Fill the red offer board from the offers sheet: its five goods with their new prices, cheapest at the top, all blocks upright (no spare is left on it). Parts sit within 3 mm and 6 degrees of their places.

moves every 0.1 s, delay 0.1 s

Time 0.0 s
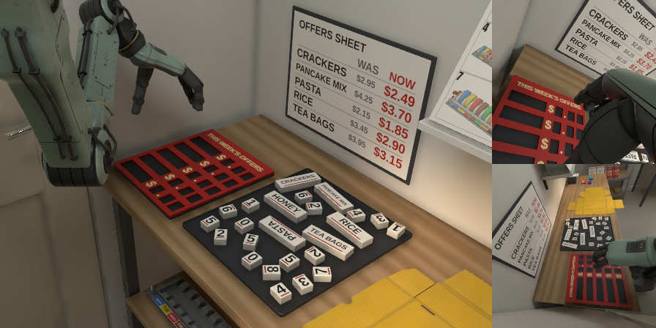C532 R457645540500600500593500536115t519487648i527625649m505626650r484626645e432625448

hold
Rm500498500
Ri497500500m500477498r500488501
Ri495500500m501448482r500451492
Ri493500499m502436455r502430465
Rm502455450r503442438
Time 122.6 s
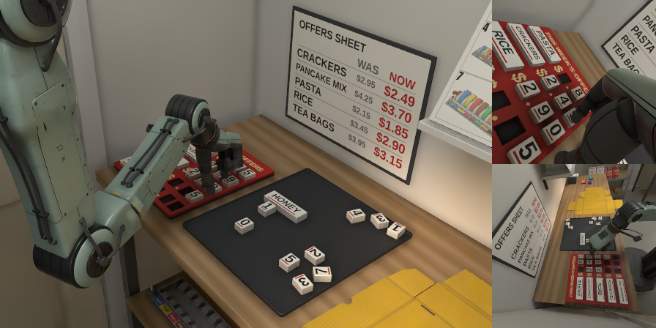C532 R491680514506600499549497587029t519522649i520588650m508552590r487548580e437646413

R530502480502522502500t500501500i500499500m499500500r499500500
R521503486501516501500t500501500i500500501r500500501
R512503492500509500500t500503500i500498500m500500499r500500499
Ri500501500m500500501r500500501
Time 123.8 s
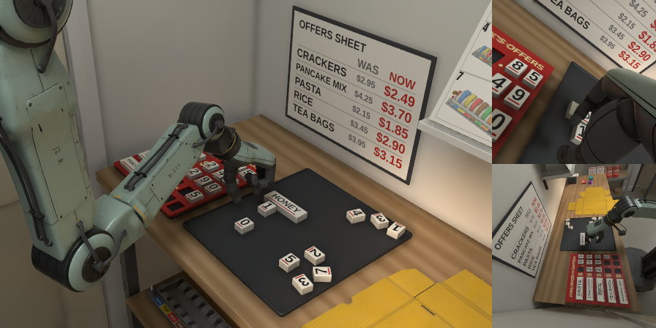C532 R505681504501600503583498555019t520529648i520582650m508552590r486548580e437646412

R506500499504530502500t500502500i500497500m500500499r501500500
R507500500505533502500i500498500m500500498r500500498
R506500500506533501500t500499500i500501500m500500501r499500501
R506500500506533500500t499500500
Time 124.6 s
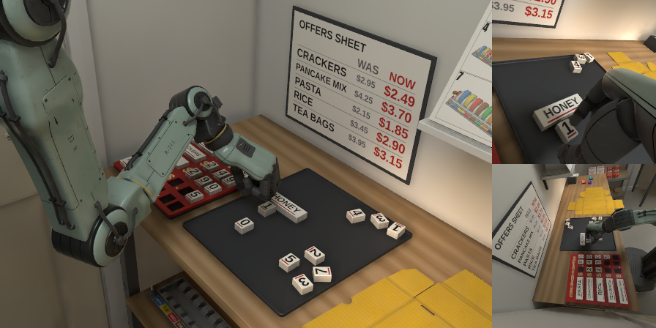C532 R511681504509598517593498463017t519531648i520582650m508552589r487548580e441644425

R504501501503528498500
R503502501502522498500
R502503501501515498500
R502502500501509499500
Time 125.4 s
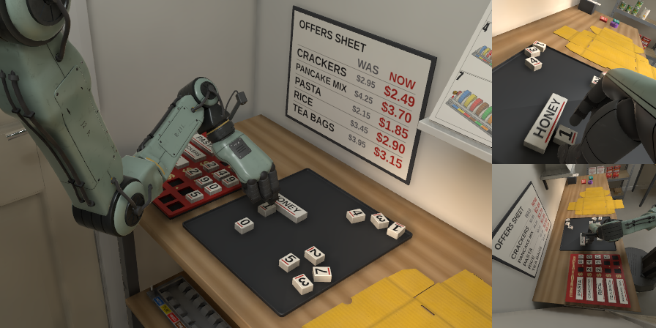C532 R514682504523596516563498422017t519531648i520582650m508552589r487548580e446640437

R502504499
R507509496
R508512495
R504514497
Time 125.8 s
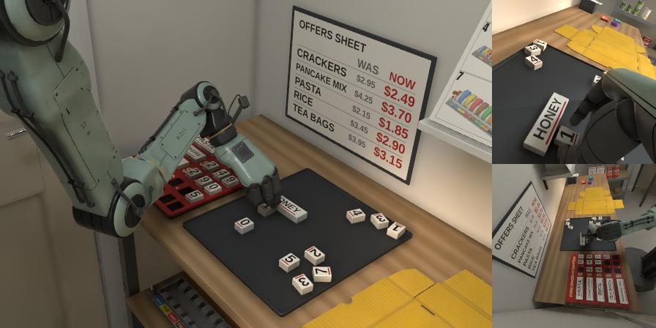C532 R516684503522596516563498422017t519531648i520582650m508552589r487548580e446641437

R500512499t500503500i500496500
R499506499t500504500i500495500
Ri500495500
Rt500503500i500495500
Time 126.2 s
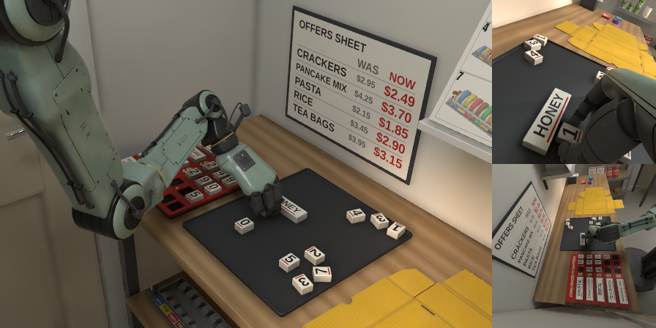C532 R516688502522596516563498422012t519534648i521578650m508552589r487548580e446641436

R500497500t500503500i500498500
R500494500t500501500i500498499m500500499r500500499
R500489500m500500498r500500498
R500484500
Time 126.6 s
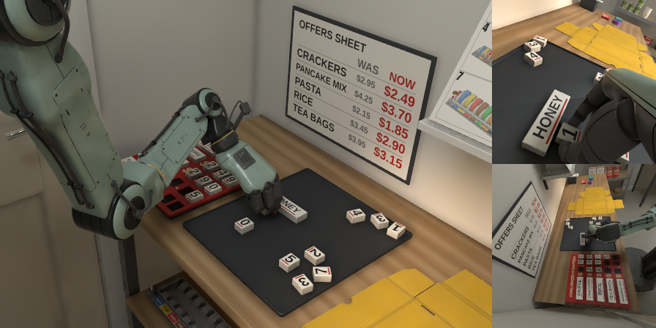C532 R516687502522596516563498423011t519534649i521577650m508553589r487548579e446641436

R499485503m500500498r500500498
R496489509m500500498
R490494519499501500500
R484497531
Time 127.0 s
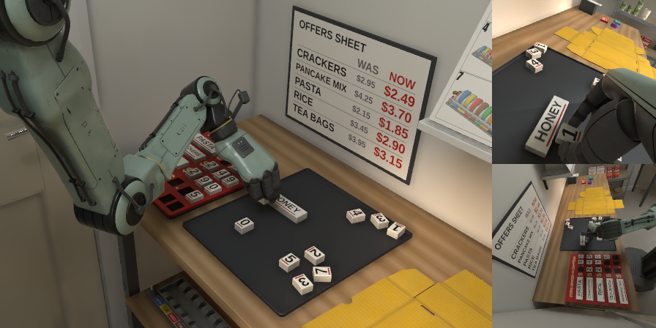C532 R515681505522596516563498422012t519534649i521576650m508553586r487548577e446640438

R478498541
R474499548
R472499550501501501500
R473499548501501501500
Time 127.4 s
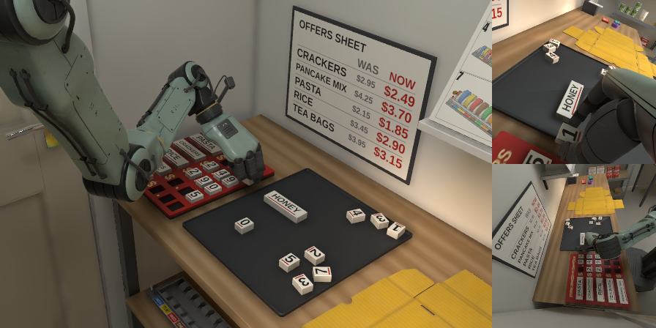C532 R505680524523596515562497422012t519534649i521576650m508553586r487548577e447634452

R475500546
R478501541
R481502534
R486503525
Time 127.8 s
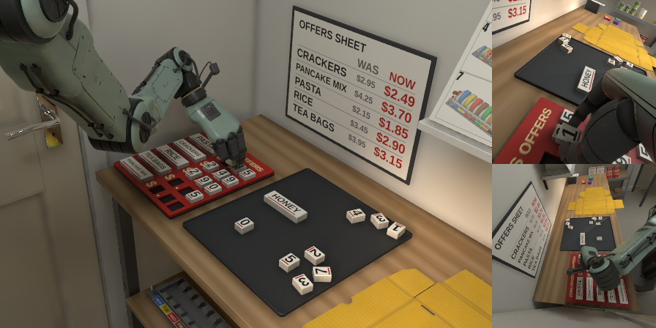C532 R496681544523596515561497421012t519534649i521576650m508553586r487548577e445622471

R490504516500500500500
R496502508
R499500502501500501500
hold
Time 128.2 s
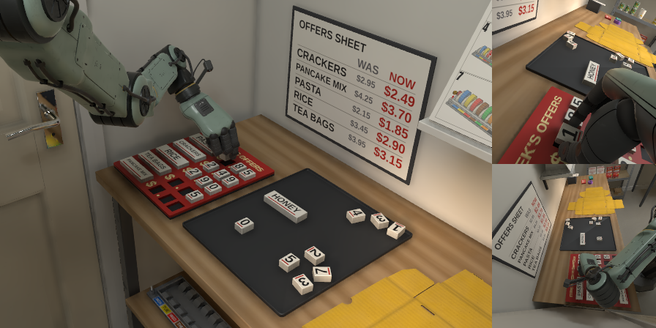C532 R492682551523596515561497421012t519534649i521576650m508553586r487548577e444613481

hold
R501505499503500502500
R501510498505500504500
R501509498
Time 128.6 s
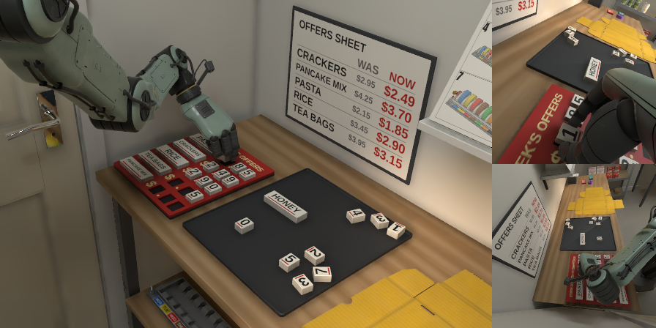C532 R492684550521596518561502421012t519534649i521576650m508553586r487548577e444615479

R501506499
R500504500501500500500
hold
hold
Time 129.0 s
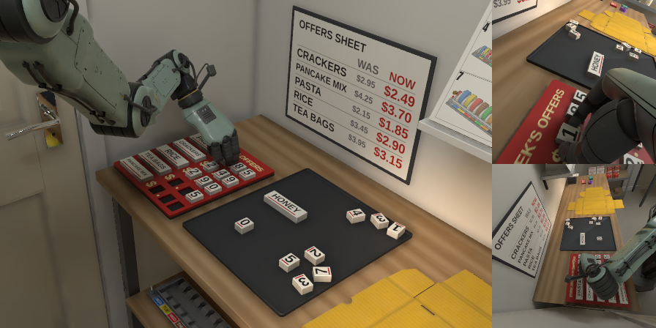C532 R492686550520596520561504421012t519534649i521577650m508553586r487548577e445617477

Ri500499500
Rt500501500
Rt500499500i500501500
hold
Rt500499500i500502500
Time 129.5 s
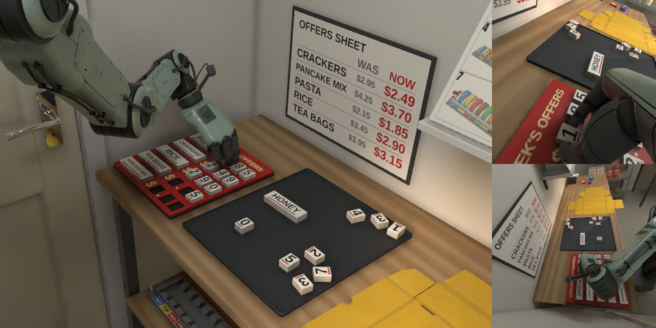C532 R492686550520596520561504421012t519533649i521577650m508553586r487548577e445617477

Rt500499500
Rt500499500i499502500
R500500501t500498500i499504500
R499499502i499505500
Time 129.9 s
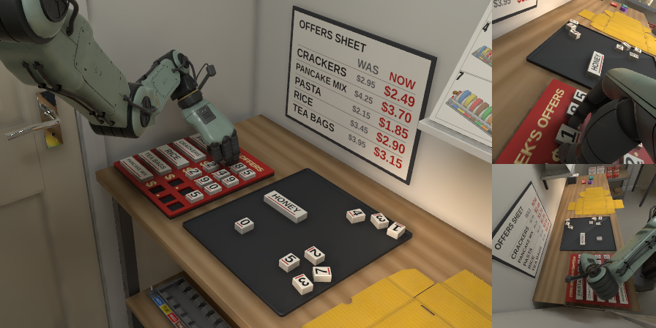C532 R492686550520596520561504421014t519532649i521577649m508553586r487548577e445617477

R499493501
R500487499t500499500
R506489496499497501500t500496500i499504501m500500502r500500501
R514493491498493501500t501496500r500500502
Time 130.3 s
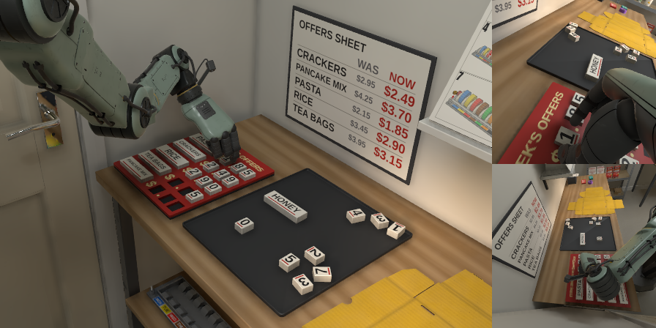C532 R492682551519596520562504421018t519530649i520582649m508553586r487548577e445617477

R526496484497487502500m500500502
R537498477495482504500m500500502r500500502
R544499472494478504500
R547499470493476503500
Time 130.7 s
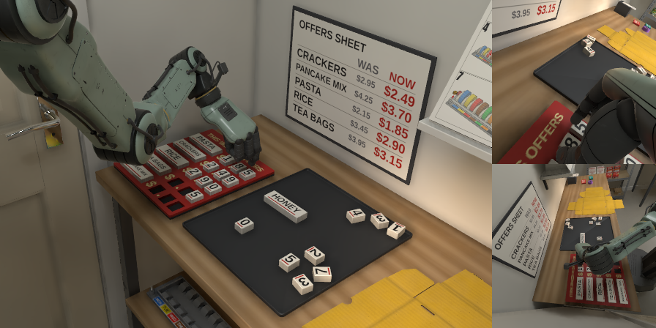C532 R505681542510598518578504437023t520527649i519585650m508552589r487548579e449625467

R547500469493476502500
R548500469493475501500
R548500469492475501500
R548500469492475500500
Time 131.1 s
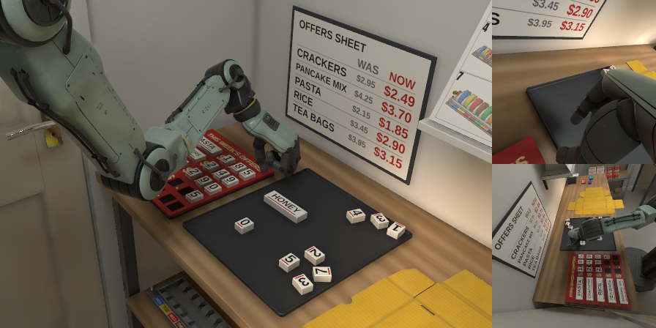C532 R525681527500600508596502471023t520527649i519586650m508552589r487548580e455633452

R548501469492475499500
R547500470492475498500
R546500471493476498500
R545500471493476497500
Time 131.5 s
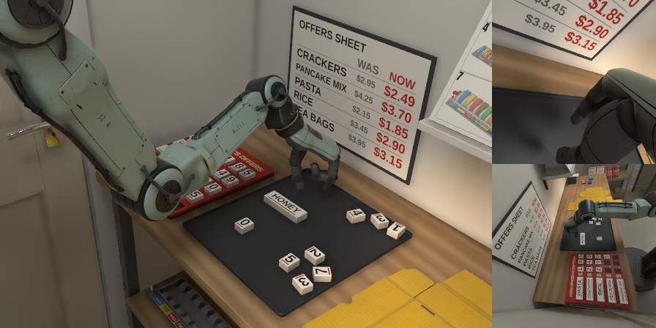C532 R546681512499600495600501509023t520527649i519586650m508552589r487548580e461635442

R545500470493476496500
R543501471494476496500
R542501472495477496500
R541501473495478495500
